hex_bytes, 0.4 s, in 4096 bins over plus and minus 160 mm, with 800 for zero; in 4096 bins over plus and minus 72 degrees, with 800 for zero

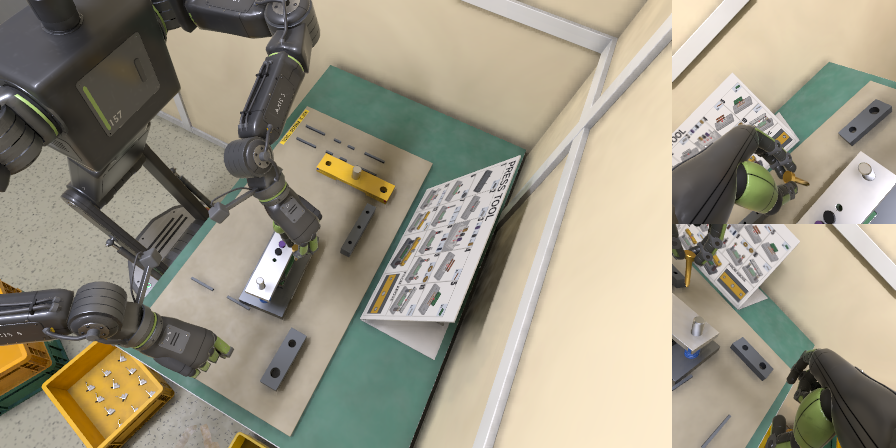R -191 791 151, 0 100 0, 96 0 -26, 26, tips 16 19 107, 17 75 108, 6 44 74, -10 40 66, -21 39 59. L -31 770 350, 1 100 0, -81 1 59, 8, tips 15 -34 124, 24 -57 126, 7 -57 126, -10 -43 55, -22 -42 50. Base. Camera 972, 6 88 46, 100 -7 0

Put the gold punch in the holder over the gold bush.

800800800800800800BAC80080080080080080080080080080080080080080080090A9C68878087FA822FFF800800800800800800800800800800800800800800800800800800
